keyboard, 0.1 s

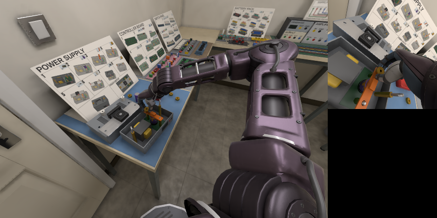R -77 399 388, 1 100 -1, -82 1 57, 17, tips 12 25 104, 20 54 105, 5 55 105, -8 34 48, -18 34 44. Base. Head -31 46. Camera 482, 0 72 70, 100 0 0

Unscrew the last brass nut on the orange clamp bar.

> f1 q8 x15 ring -1 1 -1 little 0 1 -1
